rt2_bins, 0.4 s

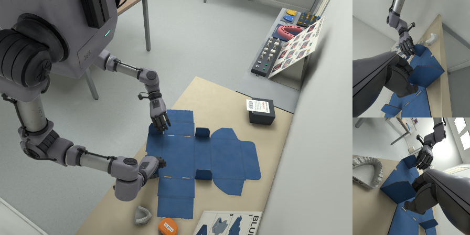R 302 -143 55, 39 26 -89, -22 96 18, 21, tips 15 29 124, 22 64 125, 5 66 125, -12 66 122, -32 67 109. L 250 78 56, 46 -27 -84, -22 89 -41, 23, tips 15 -28 124, 22 -66 125, 5 -65 125, -12 -66 122, -32 -67 110. Base. Camera 479 -512 944, -16 59 -79, 96 29 3

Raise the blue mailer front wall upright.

0 126 127 128 126 126 132 215 128 135 126 128 125 127 128 125 127 128 126 128 128 126 128 122 125 128 124 130 132 213 128 124 127 128 130 128 128 130 128 128 130 128 129 130 128 128 128 128
